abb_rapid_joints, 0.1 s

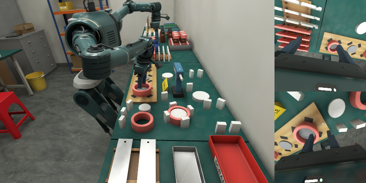R joints 88 65 -94 133 93 -87 -94, 299 -222 110, -14 4 -99, -30 -95 0, 42. L joints 130 71 -122 121 -76 88 -133, 373 309 207, 2 -2 -100, 1 -100 2, 110. Torso joints 372. Base. Camera 387 -942 513, -14 84 -52, 99 11 -8
T_ROB_R: MoveAbsJ [87.6,65.0,-94.4,133.3,92.9,-86.7,-94.3], vmax, fine, tool0;
T_ROB_R: g_MoveTo 41.6;
T_ROB_L: MoveAbsJ [130.0,70.5,-122.2,120.6,-76.3,87.7,-133.2], vmax, fine, tool0;
T_ROB_L: g_MoveTo 110.0;
Set_torso [371.6];
Set_base [0.0,0.0,0.0];

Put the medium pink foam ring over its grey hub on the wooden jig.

T_ROB_R: MoveAbsJ [87.4,76.1,-93.7,133.3,90.5,-88.1,-111.3], vmax, fine, tool0;
T_ROB_R: g_MoveTo 34.8;
Set_base [0.1,0.1,0.0];
